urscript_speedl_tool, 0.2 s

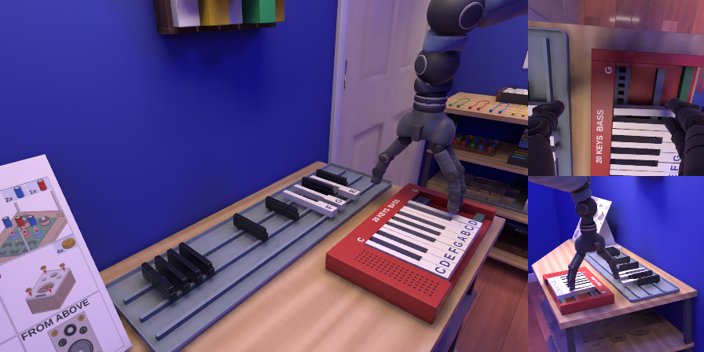R 325 361 676, 0 100 -1, 73 0 -68, 152, tips 0 -88 177, 15 87 178, -15 86 178. Base. Camera 438, -1 43 90, 100 3 0

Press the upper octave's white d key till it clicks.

speedl(in_tool([0.012, -0.049, 0.048, 0.00, 0.00, 0.00]), a=5)
rq_move(0)
set_thumb([0.000, 0.000, 0.000])
set_index([0.000, 0.000, 0.000])
set_middle([0.000, 0.000, 0.000])
set_base([0.000, 0.000, 0.00])
